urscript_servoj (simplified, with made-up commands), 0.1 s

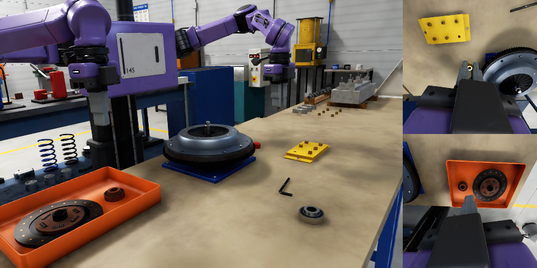R joints 85 83 104 122 -45 -120 65, 409 -344 222, 0 0 -100, 27 -96 0, 0. L joints 114 38 59 90 -45 -89 57, 553 196 185, 1 0 -100, -24 -97 -1, 12. Torso joints 789. Base. Camera 997 -664 361, -65 71 -28, 75 66 -5
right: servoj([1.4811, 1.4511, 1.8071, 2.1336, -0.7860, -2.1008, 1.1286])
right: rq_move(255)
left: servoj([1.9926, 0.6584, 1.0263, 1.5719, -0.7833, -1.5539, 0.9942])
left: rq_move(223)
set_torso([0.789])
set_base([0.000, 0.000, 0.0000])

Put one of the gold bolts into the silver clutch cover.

right: rq_move(254)
left: servoj([2.0009, 0.6583, 1.1084, 1.7577, -0.7938, -1.5926, 0.8211])
left: rq_move(255)
